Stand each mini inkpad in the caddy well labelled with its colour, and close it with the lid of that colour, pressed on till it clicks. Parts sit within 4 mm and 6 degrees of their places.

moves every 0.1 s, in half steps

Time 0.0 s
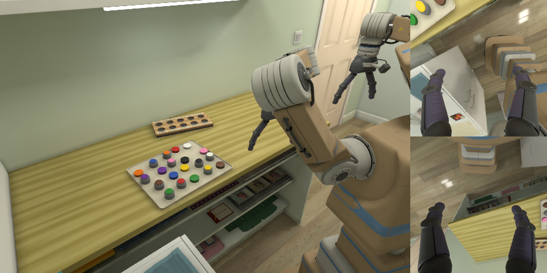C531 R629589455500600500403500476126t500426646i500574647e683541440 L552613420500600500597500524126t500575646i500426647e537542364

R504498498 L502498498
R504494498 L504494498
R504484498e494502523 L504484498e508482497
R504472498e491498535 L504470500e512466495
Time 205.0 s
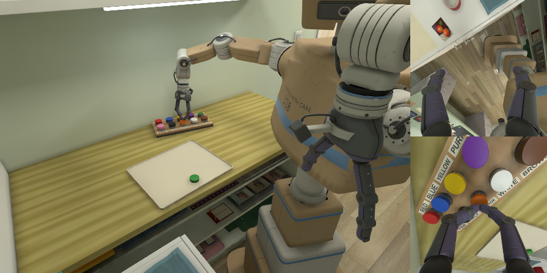C531 R466648541493599488586500449000t500494646i500508647e521559537 L549572322500600500483500598126t500575646i500426647e608497309

R502500496517498490500t500509495i500486493
R502500496519500490500t500518491i500475486
R502504496515500492500t500511495i500485492
R504512498508500495500t500504499i500495498
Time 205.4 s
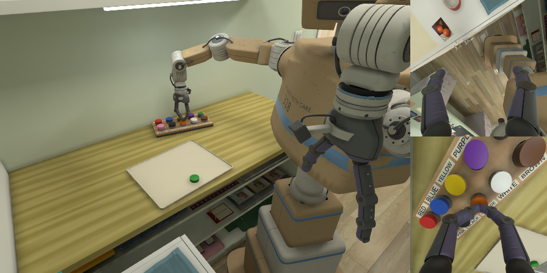C531 R466649541499600499586500449000t500496646i500506646e516559532 L549572322500600500483500598126t500575646i500426647e608497309

R504516500t500502499i500496498
R504522500t500515491i500477487
R504524500t500528480i500459469
Rt500537470i500450453
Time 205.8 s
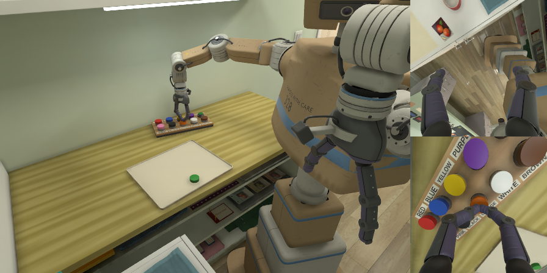C531 R466650541499600500586501449000t500497644i500506645e515560531 L550573322500600500483500598126t500575646i500426647e607497309

Rt500536472i500450454
hold
Ri500451455
R504512502t500532476i500454460
R504498502t500512491i500474483
R504486502t500483501i500509500
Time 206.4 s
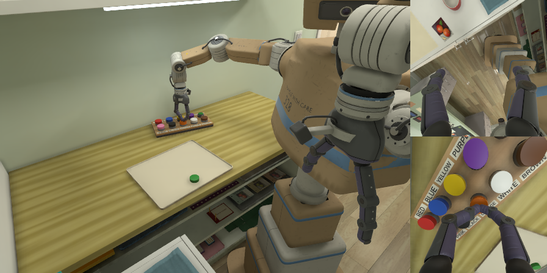C531 R466650541500600500586500449000t500497644i500506645e515559530 L549573322500600500483500598126t500575646i500426647e607497309

R504474502t500471502i500526502
R507466489e507474505
R509464469
R513466447502500500500
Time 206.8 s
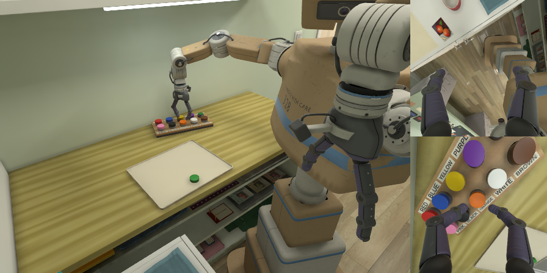C531 R467645538500600500586500449043t500469646i500529647e517555533 L549572322500600500483500598126t500575646i500426647e608497309

R517476422504502498500
R521484404
R520490398502502498500
R520494394502502498500e477490472
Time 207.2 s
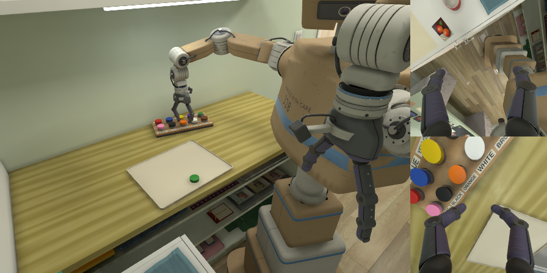C531 R470641519500600503586501448047t500468646i500532647e517552532 L549572322500600500483500598126t500575646i500426647e608497309

R524496391502502496500e470484461
R524496393502504496500e467490455
R522498393502504498500e465490445
R522498393502502498500e464482435
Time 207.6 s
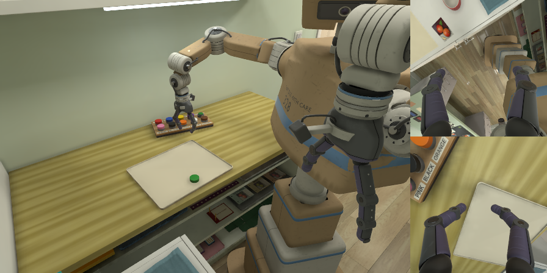C531 R474641496503600505584501446047t500468646i500532647e510550523 L549572322500600500483500598126t500575646i500426647e608497309

R522496393502502498500
R524498393502502498500
R522498395502502498500e470490419
R522498393502502498500e473488406
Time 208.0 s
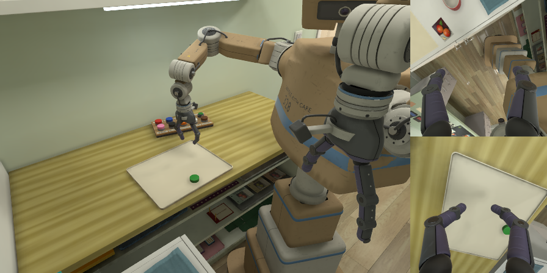C531 R479641473504600507584501445047t500468646i500532647e503547507 L549572322500600500483500598126t500575646i500426647e608497309

R520500398502504498500
R522506397502504498500
R520512398502502498500
R519522406502502498500
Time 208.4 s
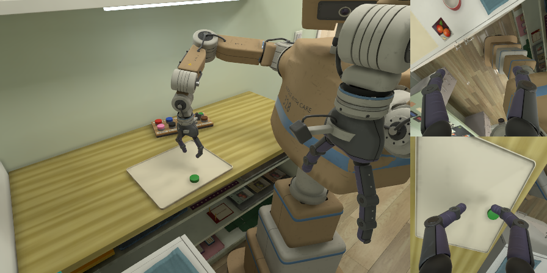C531 R482642453506599509583501444047t500468646i500532647e499549486 L549572322500600500483500598126t500575646i500426647e608497309

R516532420502502498500
R513534443502502498500
R509532467
R506526483
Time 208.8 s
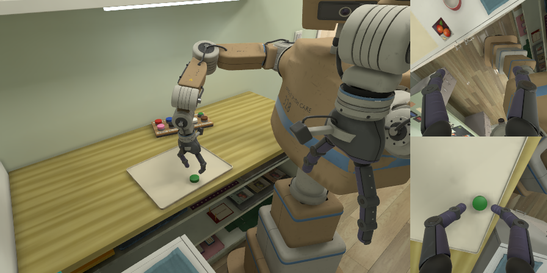C531 R485650436508599511582500442047t500468646i500532647e500555471 L549573321500600500483500598126t500575646i500426647e608497309

R503516494500500500500
R502508500
hold
hold
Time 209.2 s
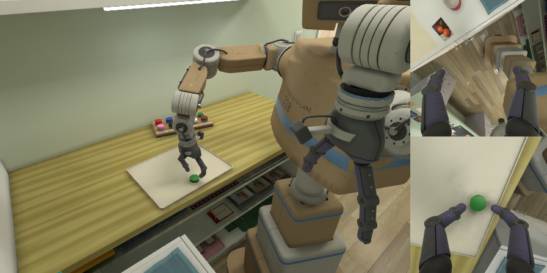C531 R485653435508599512582500442047t500468646i500532647e500557469 L549572322500600500483500598126t500575646i500426647e608497309

hold
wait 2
R501498506
hold
hold
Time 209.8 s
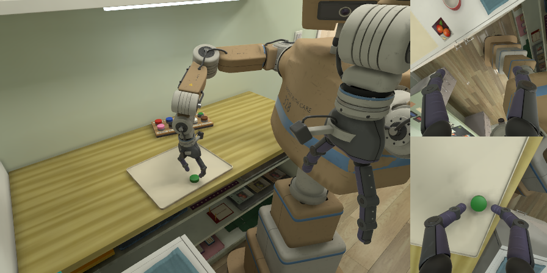C531 R485653436508599512582500442047t500468646i500532647e500557470 L549572322500600500483500598126t500575646i500426647e608497309

hold
R500518502
R500536502t500505500i500495500
R500534502
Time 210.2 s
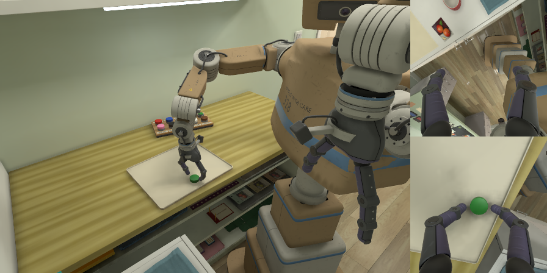C531 R485658436508599512582500442043t500470646i500530647e500560469 L549573322500600500483500598126t500575646i500426647e608497309

R500520502i500495500
R502508504t500504500i500495500
Rt500504500i500495500
Rt500504500
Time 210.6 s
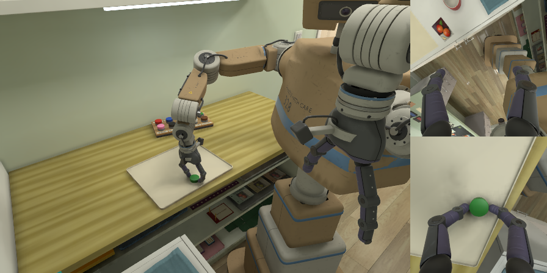C531 R485660436508599511582500442036t500474646i500527647e500562468 L549572322500600500483500598126t500575646i500426647e608497309

R500500504t500505500i500495500
R500490504t500504499i500493498
R501474506t500508497i500485496
R503454510t500512496i500479493
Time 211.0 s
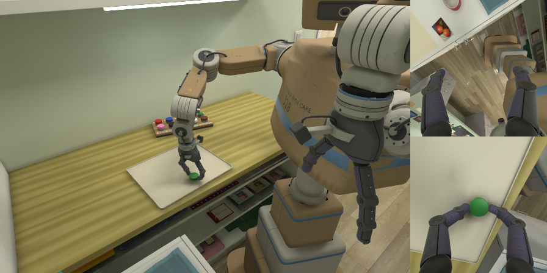C531 R485656436508599512582500442033t500476646i500525646e500560469 L549573322500600500483500598126t500575646i500426647e608497309

R504440520t500510497i500484495e494456525
R503438548t500507498i500490497e495448549
R503442576i500491498e497442573
R505458596e502450584
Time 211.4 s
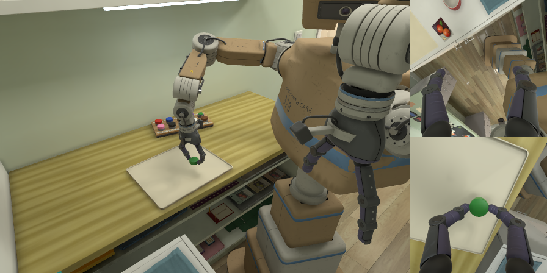C531 R485644448507599511582500442033t500476646i500525646e499550480 L549573322500600500483500598126t500575646i500426647e608497309

R506472606t500508498i500488497
R505484610t500507498i500490497
R505492610t500506499i500491498
R505496610
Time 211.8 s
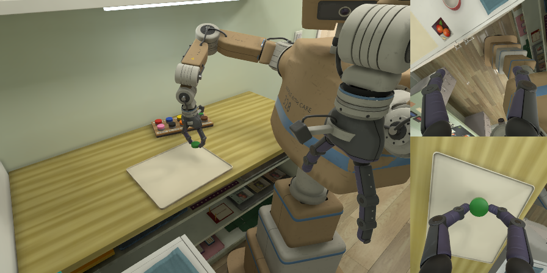C531 R486641471508599511582500442033t500475646i500525646e502545501 L549572322500600500483500598126t500575646i500426647e608497309

R505496612
R505498610t500506498
R505498612
R505498610
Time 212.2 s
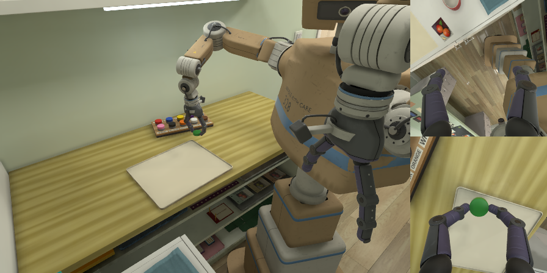C531 R487641496508599511582500442033t500476646i500525647e510545521 L549572322500600500483500598126t500575646i500426647e608497309

R504496608
R504498608
R505498610
R505496610t500507498i500490497
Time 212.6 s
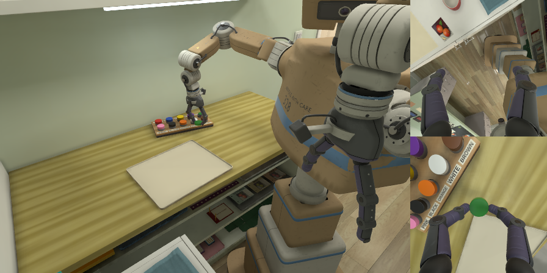C531 R487641520508599511582499442033t500476646i500525647e520547535 L549572322500600500483500598126t500575646i500426647e608497309

R504496608e540504538
R504498608t500508498i500488497
R504500608t500509497i500486496
R504504608t500511497i500484495
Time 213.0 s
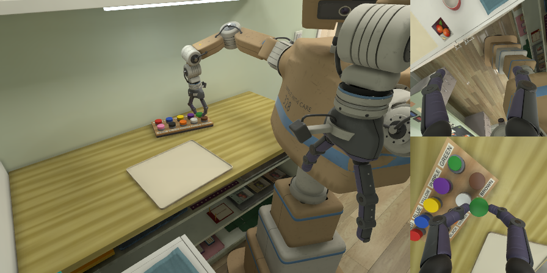C531 R488642543508599510581499442032t500476646i500525646e529549542 L549572322500600500483500598126t500575646i500426647e607497309

R504508606t500512496i500482494e515524515
R505514594t500513496i500480494e507530509
R503520576e496524500
R501524554e490522497
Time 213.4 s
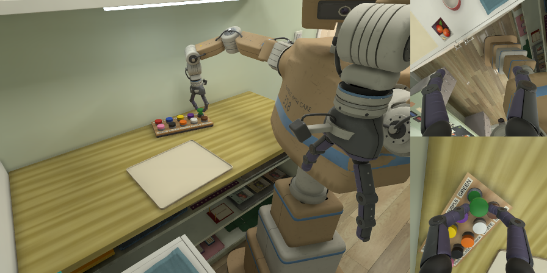C531 R489646563509599511581499442032t500476646i500524646e531554544 L549572322500600500483500598126t500575646i500426647e607497309

R501522532i500481494e489520495
R502514516t500511497i500484495e492514497
R501508506t500507498i500490497
R502502500t500506499i500492498
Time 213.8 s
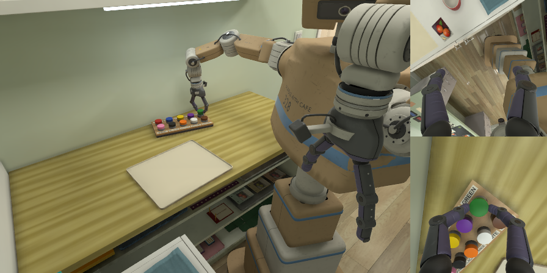C531 R489650566508599511582500442032t500476646i500525646e529557544 L549572322500600500483500598126t500575646i500426647e607497309

hold
hold
Rt500506498
hold
hold
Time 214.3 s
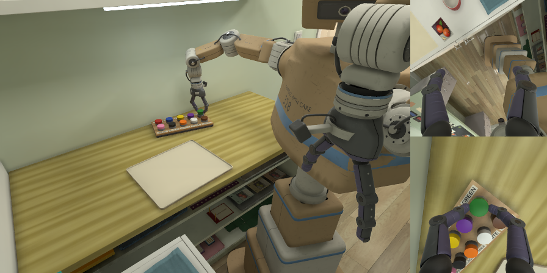C531 R489650566508599511582500442033t500475646i500525646e529557544 L549572322500600500483500598126t500575646i500426647e607497309

R504496496
R503496494
hold
hold
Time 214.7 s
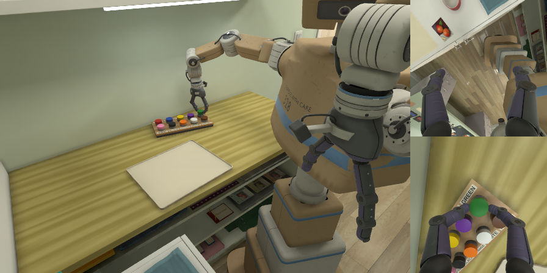C531 R489650565508599511582500442033t500475646i500525646e530557544 L549572322500600500483500598126t500575646i500426647e607497309

R504498498
R504502498t500504499i500494499
R502508498t500501500i500498500
R502510498t500499500i500501500
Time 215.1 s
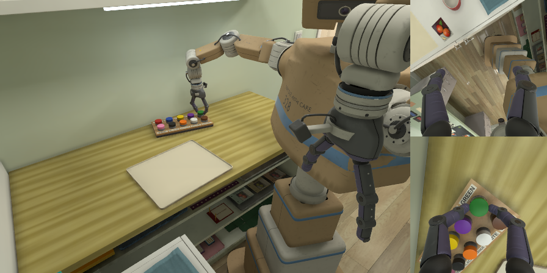C531 R489651565508599511582500442034t500475646i500525647e529558544 L549572322500600500483500598126t500575646i500426647e607497309

R502506498t500497500i500503500
Rt500496500i500504500
hold
R502494500t500497500
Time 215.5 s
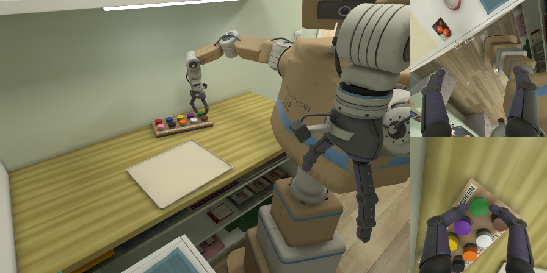C531 R489652565508599511582500442041t500471646i500529647e529558543 L549572322500600500483500598126t500575646i500426647e607497309

R504484500496500502500
R504474500492500505500t500505500i500494500
R504476500493500507500i500494500
R502482500493500507500
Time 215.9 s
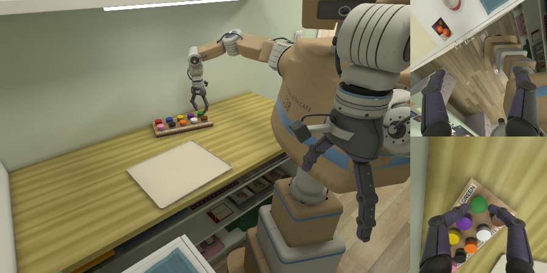C531 R489649565505600507582500442035t500474646i500526647e532557546 L549572322500600500483500598126t500575646i500426647e607497309

R502488498494500505500t500505500i500494500
Rt500505500i500494500
Rt500505500i500494500
Rt500505500i500494500
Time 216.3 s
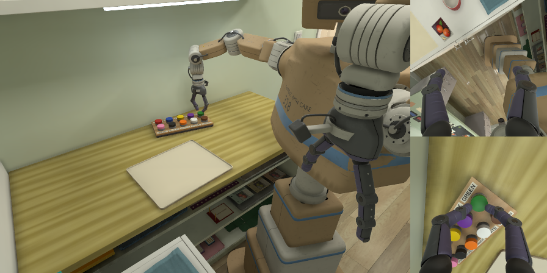C531 R489648565503600505582500442022t500480646i500519647e533557546 L549572322500600500483500598126t500575646i500426647e607497309

Rt500505500i500494500
Rt500505500i500494500
Rt500505500i500494500
Rt500505500i500494500
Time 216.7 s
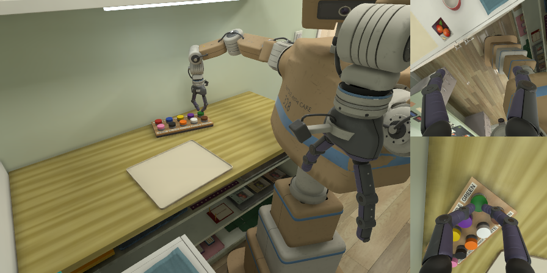C531 R489648565503600505582500442011t500485646i500513647e533557546 L549572322500600500483500598126t500575646i500426647e607497309

Rt500505500i500494500
Rt500505500i500494500
R504498500498500502500t500505500i500494500
R504502500494500505500t500505500
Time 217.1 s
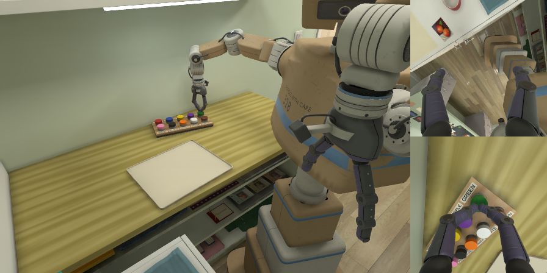C531 R489648565503600504581500442000t500491646i500507647e534557547 L549572322500600500483500598126t500575646i500426647e607497309

R504508502491500507500t500507497i500489495
R504514502t500519490i500472483
R504516500t500513494i500481490
R502522500t500528482i500461471
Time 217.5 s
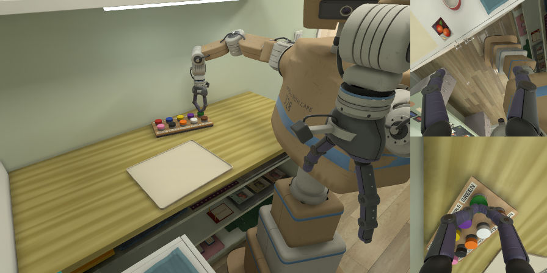C531 R489650565499600500581501442000t500494645i500505646e535558547 L550572322500600500483500598126t500575646i500426647e607497309

R502524500t500538470i500450451
R502524500
hold
Rt500536472i500451453
hold
R504518502t500534474i500452456
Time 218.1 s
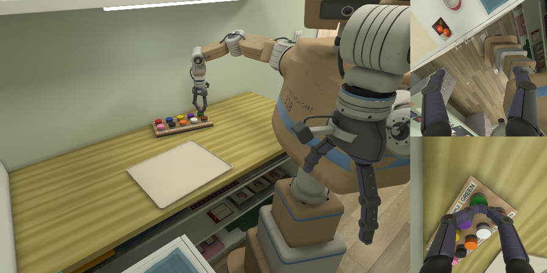C531 R489650565499600501581501442000t500495644i500504645e535558547 L550573322500600500483500598126t500575646i500426647e607497309

R504504502t500518487i500469477
R502490502500500498500t500490499i500504497
R502482502506500495500t500473501i500526501
R502470498511500493500t500491502i500512502
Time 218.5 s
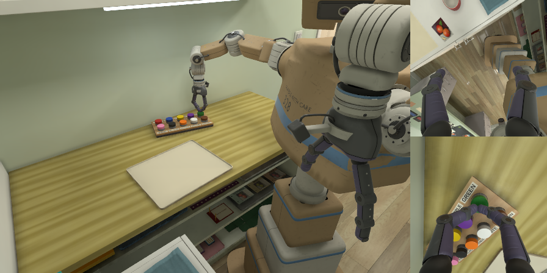C531 R489649566500600501581500442000t500491643i500504643e535557547 L549572322500600500483500598126t500575646i500426647e607497309

R499456494515500489500t500485502i500520503
R493444493515500489500t500483501i500522501
R485434491509500493500t500478500i500523500
R479430492
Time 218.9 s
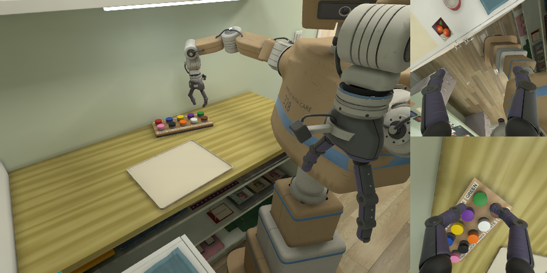C531 R487638565508599511581500442054t500464646i500534647e530553544 L549572322500600500483500598126t500575646i500426647e607497309

R477440492i500509500
R479458492
R487472493
R493482495
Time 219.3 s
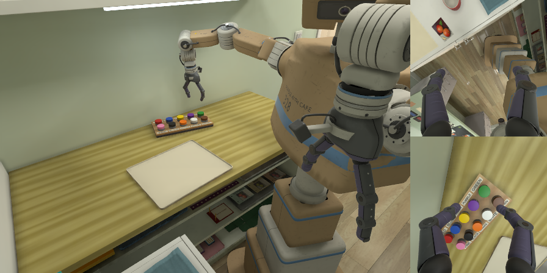C531 R482629564508599511582500442069t500457646i500543647e525548539 L549572322500600500483500598126t500575646i500426647e607497309

hold
R502496498
hold
hold
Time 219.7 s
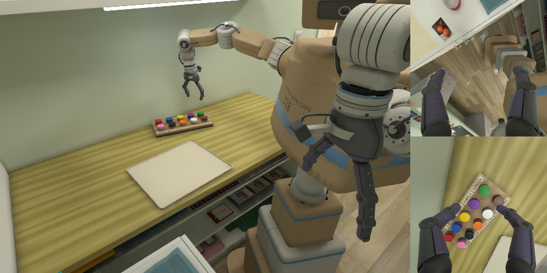C531 R482628564508599511582500442069t500457646i500543647e524548539 L549572322500600500483500598126t500575646i500426647e608497309

hold
hold
hold
hold
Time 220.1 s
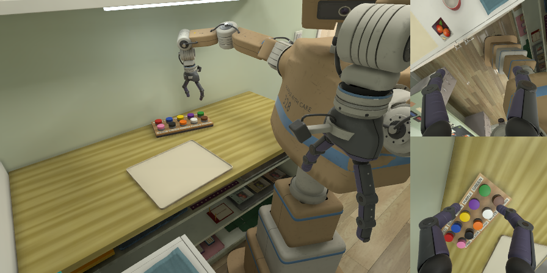C531 R482628564508599511582500442069t500457646i500543647e524548539 L549572322500600500483500598126t500575646i500426647e607497309

hold
hold
hold
hold
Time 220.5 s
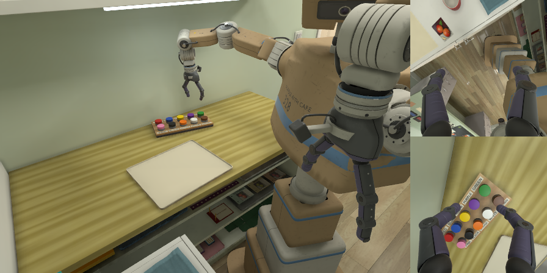C531 R482628564508599511582500442069t500457646i500543647e524548539 L549572322500600500483500598126t500575646i500426647e607497309

done
